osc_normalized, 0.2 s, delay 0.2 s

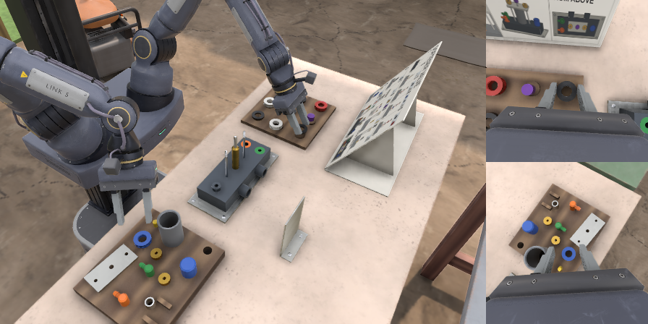R 449 -303 126, 31 -39 -86, -79 -62 0, 48. L 584 241 51, 50 0 -86, 0 -100 0, 39. Base. Camera 890 -570 806, -36 57 -73, 84 54 1

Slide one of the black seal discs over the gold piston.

[0.000, 0.000, 0.000, 0.000, 0.000, 0.000, 0.12, -0.066, -0.233, 0.142, 0.000, 0.000, 0.000, 0.49, 0.000, 0.000, 0.000]
